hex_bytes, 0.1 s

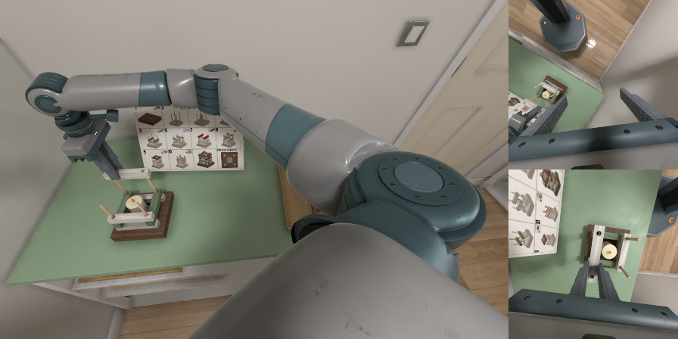R -418 502 402, 0 100 0, 7 0 -100, 21. L -564 245 66, 0 100 0, -70 0 -72, 128. Base. Head -46 50. Camera 1485, 0 77 64, 100 0 0

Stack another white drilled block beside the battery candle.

800800800800800800FFF800800800800800800000800800800800800
